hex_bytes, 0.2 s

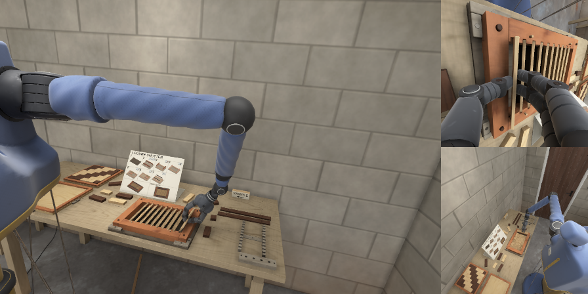R -111 713 941, -60 80 5, -78 -59 21, 1, tips 0 -13 176, 15 11 178, -15 11 178. Base. Camera 790, 3 29 96, 100 -9 0

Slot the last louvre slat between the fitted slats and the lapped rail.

7FF7F681280D7E87ECFFF800800800800800800800800800800800800
